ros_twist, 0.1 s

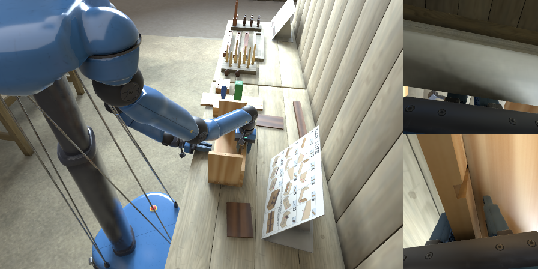R 569 -25 53, 0 0 -100, -87 50 0, 40. L 428 73 18, 85 -50 -13, 51 86 0, 16. Base. Camera 85 -773 993, 24 68 -69, 94 -34 -1

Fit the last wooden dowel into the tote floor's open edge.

right_twist: {linear: {x: 0.000, y: 0.000, z: 0.000}, angular: {x: 0.00, y: 0.00, z: 0.00}}
right_gripper: {position: 0.040}
left_twist: {linear: {x: -0.008, y: 0.000, z: -0.003}, angular: {x: 0.00, y: 0.00, z: 0.00}}
left_gripper: {position: 0.016}
cmd_vel: {linear: {x: 0.000, y: 0.000}, angular: {z: 0.00}}
